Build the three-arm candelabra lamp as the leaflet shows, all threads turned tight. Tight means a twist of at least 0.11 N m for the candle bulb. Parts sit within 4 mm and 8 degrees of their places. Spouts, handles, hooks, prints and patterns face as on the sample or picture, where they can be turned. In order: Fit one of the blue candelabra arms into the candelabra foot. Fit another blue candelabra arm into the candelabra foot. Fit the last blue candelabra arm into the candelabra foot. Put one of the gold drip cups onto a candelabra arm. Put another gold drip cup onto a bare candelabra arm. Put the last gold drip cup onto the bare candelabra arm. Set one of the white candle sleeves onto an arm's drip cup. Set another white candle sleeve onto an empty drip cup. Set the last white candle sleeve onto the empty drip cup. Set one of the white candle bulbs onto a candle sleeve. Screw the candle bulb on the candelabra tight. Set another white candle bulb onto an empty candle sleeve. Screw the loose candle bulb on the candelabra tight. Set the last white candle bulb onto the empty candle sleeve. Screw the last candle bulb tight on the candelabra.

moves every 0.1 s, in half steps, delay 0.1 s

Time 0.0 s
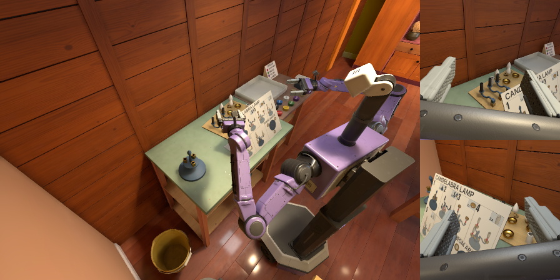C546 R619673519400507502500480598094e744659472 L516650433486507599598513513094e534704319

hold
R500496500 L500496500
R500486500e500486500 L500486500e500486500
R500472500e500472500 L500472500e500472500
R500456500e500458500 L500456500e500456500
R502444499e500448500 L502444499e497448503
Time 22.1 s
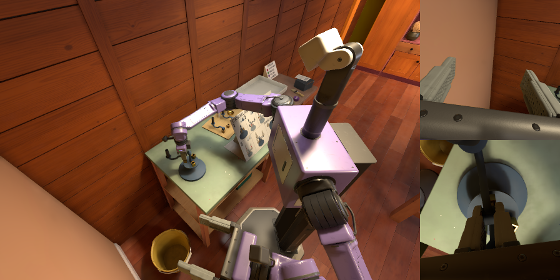C546 R455720420500600501498499600017e522659470 L484614278407507536536513592094e593668239

R499540502
R499534502
R499524502
R499520502
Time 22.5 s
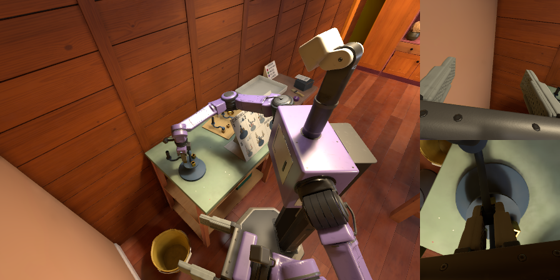C546 R455723420500600500498500600017e522660470 L485614278407507536536513592094e593668239

R499510502
R499500502
R499498502
hold
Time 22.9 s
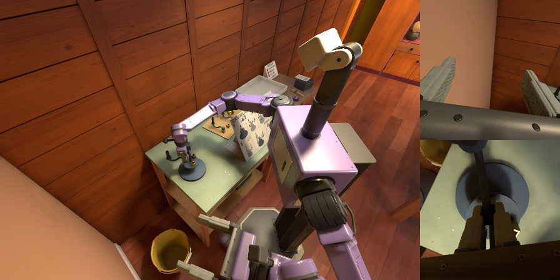C546 R455723420501600500498500600017e522660470 L484615278407507535536513592094e593668239

hold
hold
R499498502500500500517
hold
hold
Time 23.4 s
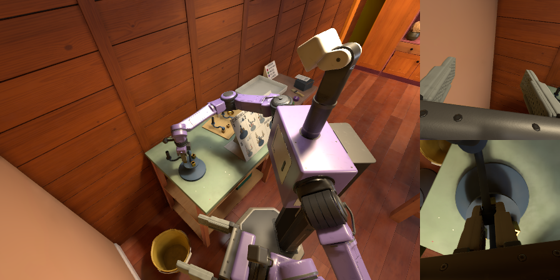C546 R455722420501600500498500600034e522660470 L484615278407507535536513592094e593668239

hold
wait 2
R500494500
R500484500
R502464501500502500500
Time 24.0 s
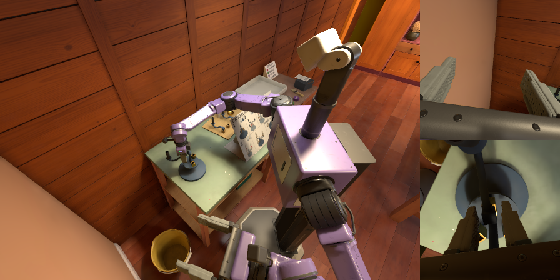C546 R455721420501600501498500600034e522659471 L484615279407507536536513592094e593668239

R503444502500504500500
R510420510500508500500
R518408522500512500500
R532412543500514500500
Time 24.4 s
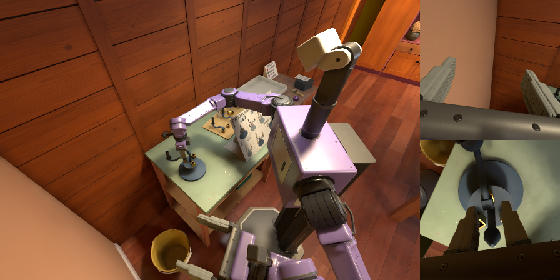C546 R457708422500600500502500600034e523653474 L484615278407507536536513592094e593668239

R547428563498516499500
R561456581498516499500e566486568
R572482593498516499500e579496571
R576506601501516498500e592500570
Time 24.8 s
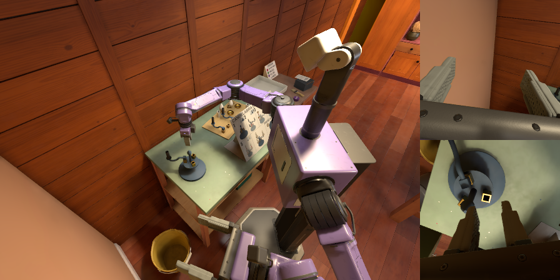C546 R468699437500600500513500599034e534649485 L484615279407507536536513592094e593668239

R577520602500518497500e601502565
R577528602500518497500
R579532601500516497500
R577532599501516498500
